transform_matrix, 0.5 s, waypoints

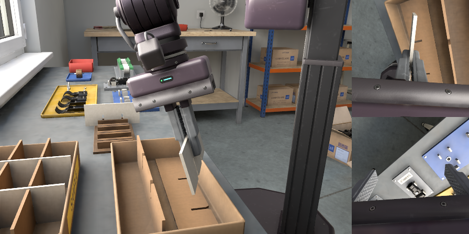R 442 27 232, 0 0 -100, 0 100 0, 110. L 68 735 114, -31 -3 -95, 93 22 -31, 3. Base. Camera -74 1130 298, 37 -88 -31, -92 -39 1
right matrix: -1.000 -0.001 -0.002 0.442 -0.001 1.000 -0.002 0.027 0.002 -0.002 -1.000 0.232; gripper: 0.110
left matrix: -0.215 0.927 -0.307 0.068 0.976 0.218 -0.026 0.735 0.042 -0.305 -0.951 0.114; gripper: 0.003
base: 0.000 0.000 0.000

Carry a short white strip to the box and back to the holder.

right matrix: -1.000 0.000 -0.002 0.442 0.000 1.000 -0.003 0.027 0.002 -0.003 -1.000 0.232
left matrix: -0.527 0.771 -0.357 0.056 0.849 0.498 -0.176 0.730 0.042 -0.396 -0.917 0.103; gripper: 0.000
